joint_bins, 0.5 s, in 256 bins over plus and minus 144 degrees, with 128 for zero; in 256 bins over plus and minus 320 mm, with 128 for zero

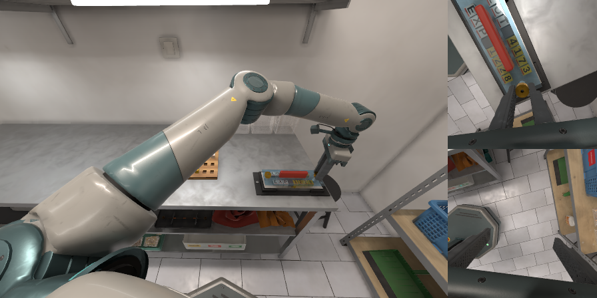R joints 31 106 -11 128 -67 97 -147, 338 -500 237, 0 0 -100, 0 -100 0, 128. L joints 102 -11 -112 60 -67 75 162, 648 -161 70, 0 0 -100, 99 11 0, 26. Torso joints 616. Base. Head 24 41. Camera 132 30 549, 69 31 -66, 41 -91 0

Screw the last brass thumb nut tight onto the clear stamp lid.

128 128 128 128 128 128 128 255 126 129 133 128 123 131 76 0 128 128 128 128 128 128
